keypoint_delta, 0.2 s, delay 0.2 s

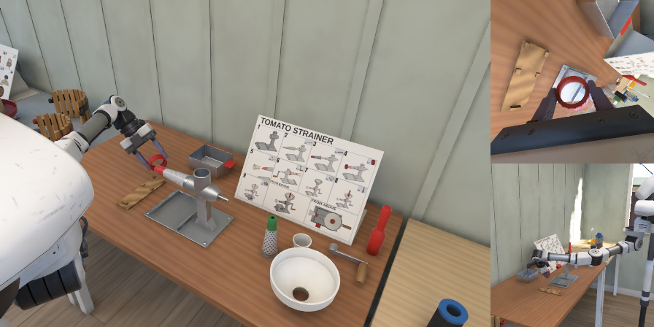R -278 693 1005, 60 76 -25, 80 -54 28, 58. Base. Camera 814, 2 57 82, 100 -4 0

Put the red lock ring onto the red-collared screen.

R496481483493473449470530492 B500500500
